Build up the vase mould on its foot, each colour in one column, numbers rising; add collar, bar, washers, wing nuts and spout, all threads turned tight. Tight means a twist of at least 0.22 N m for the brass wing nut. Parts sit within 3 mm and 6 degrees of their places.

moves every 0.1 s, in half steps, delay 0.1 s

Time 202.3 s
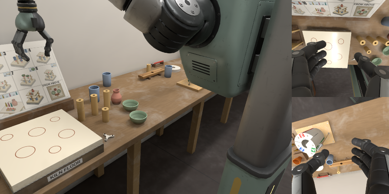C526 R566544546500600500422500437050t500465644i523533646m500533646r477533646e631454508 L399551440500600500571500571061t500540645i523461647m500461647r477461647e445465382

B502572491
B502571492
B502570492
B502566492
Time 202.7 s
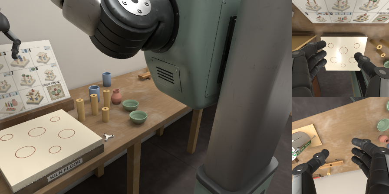C526 R546545527500600500420500439050t500465644i523533646m500533646r477533646e609454487 L376551426500600500573500569061t500540645i523461647m500461647r477461647e419465366

B502564492
B502563492
B501561492
B501559493
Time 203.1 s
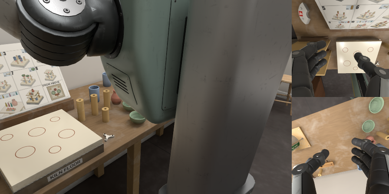C526 R526544511500600500419500441050t500465644i523533646m500533646r477533646e588454469 L354551414500600500574500567061t500540645i523461647m500461647r477461647e396465353

B501555494
B502553494
B501550494
B501547494
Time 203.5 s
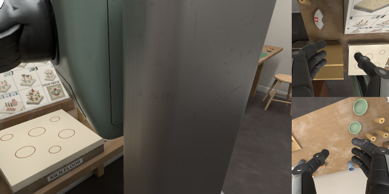C526 R509544497500600500418500443050t500465644i523533646m500533646r477533646e569454453 L334551404500600500576500566061t500540645i523461647m500461647r477461647e375465341

B501544494
B501540495
B501537496
B501533496
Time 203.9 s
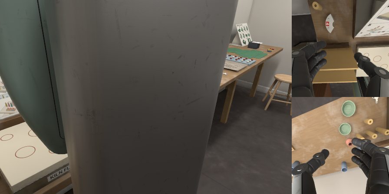C526 R497544488500600500417500444050t500465644i523533646m500533646r477533646e555454442 L321551397500600500577500564061t500540645i523461647m500461647r477461647e358465333

B501530496
B500527497
B500523497
B500519498
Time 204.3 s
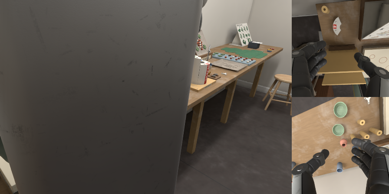C526 R486545480500600500416500445050t500465644i523533646m500533646r477533646e545454434 L310551391500600500577500563061t500540645i523461647m500461647r477461647e347465327

B501514498
B501510499
B500506499
hold
